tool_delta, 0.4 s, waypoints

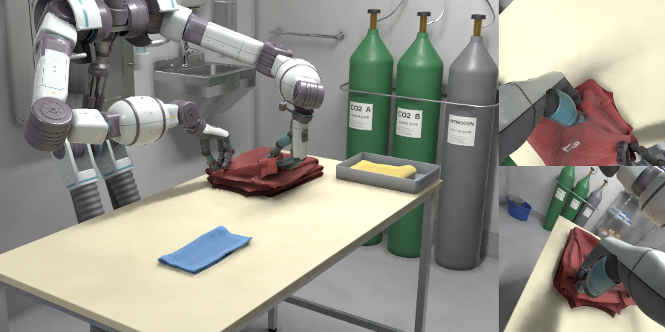R -104 690 2282, 13 99 10, 77 -17 62, 6, tips 21 44 153, 30 71 155, 6 71 155. L 81 654 2207, -65 59 48, -48 -81 35, 0, tips 21 -49 154, 31 -67 156, 6 -65 155. Base. Camera 764, 0 29 96, 100 0 0

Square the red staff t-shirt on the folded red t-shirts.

R500500500t500501500i500500500m500500500 L503490503501500500500t502479493i498516494m500506497 B500500500
